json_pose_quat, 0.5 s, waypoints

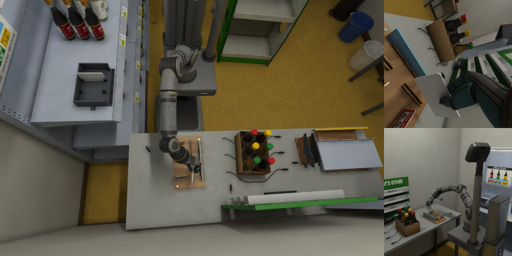R 635 6 131, 41 0 -91, 10 99 4, 0, tips 13 33 105, 17 46 106, 3 46 105. Base. Camera 782 -100 1098, -34 11 -93, 7 99 9
{"arm": {"position": [0.635, 0.006, 0.131], "rotation": [0.210, 0.053, 0.976, 0.010], "gripper": 0.000, "thumb": [0.013, 0.033, 0.105], "index": [0.017, 0.046, 0.106], "middle": [0.003, 0.046, 0.105]}, "base": [0.000, 0.000, 0.000]}

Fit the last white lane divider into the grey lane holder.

{"arm": {"position": [0.588, -0.098, 0.192], "rotation": [0.211, 0.194, 0.958, -0.021], "thumb": [0.013, 0.038, 0.103], "index": [0.017, 0.043, 0.105], "middle": [0.003, 0.045, 0.105]}}
